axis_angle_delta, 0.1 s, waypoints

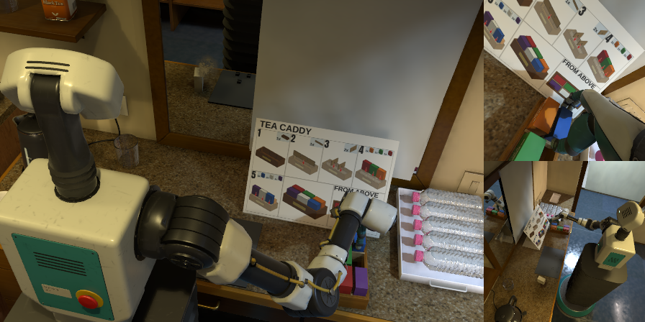R 488 -509 84, -2 0 -100, 100 6 -2, 60, tips 15 9 124, 24 83 125, 6 84 125, -11 43 56, -22 42 51. Base. Camera -507 -365 1230, 72 14 -68, 22 -97 3

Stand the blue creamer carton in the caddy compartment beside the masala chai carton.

position: 0.0 0.0 0.1; rotation: -0.95 -0.28 -0.12 0.3; gripper: 4.6; thumb: 0.0 0.0 0.1; index: 0.1 0.0 0.0; middle: 0.0 -0.1 0.0; ring: 0.0 0.0 0.0; little: 0.0 0.0 0.0
base: 0.0 -0.1 0.0
